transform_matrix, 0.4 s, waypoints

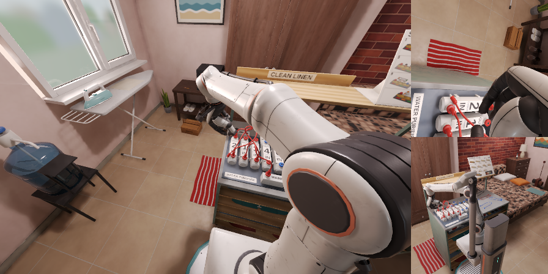R 530 177 1086, -2 -68 -73, 59 59 -56, 11, tips 24 43 154, 25 90 156, 9 62 105, -14 57 94, -30 55 84. Base. Head 14 43. Camera 21 177 1541, 71 17 -69, 23 -97 0
matrix: -0.807 0.591 -0.017 0.530 0.443 0.585 -0.680 0.177 -0.391 -0.556 -0.733 1.086; gripper: 0.011; thumb: 0.024 0.043 0.154; index: 0.025 0.090 0.156; middle: 0.009 0.062 0.105; ring: -0.014 0.057 0.094; little: -0.030 0.055 0.084
base: 0.000 0.000 0.000
head: 0.236 0.757

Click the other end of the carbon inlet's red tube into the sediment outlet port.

matrix: -0.755 0.619 0.217 0.552 0.114 0.450 -0.886 0.182 -0.646 -0.644 -0.411 1.052; thumb: 0.024 0.044 0.154; index: 0.024 0.090 0.156; ring: -0.014 0.057 0.093; little: -0.030 0.056 0.084
